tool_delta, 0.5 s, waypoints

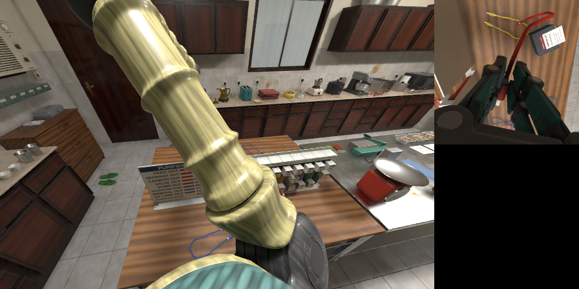R -125 362 769, 0 100 0, 23 0 97, 13. Base. Head -54 36. Camera 845, 0 59 80, 100 0 0

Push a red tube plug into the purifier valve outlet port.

R502501398501500429487 B500500501 E503500
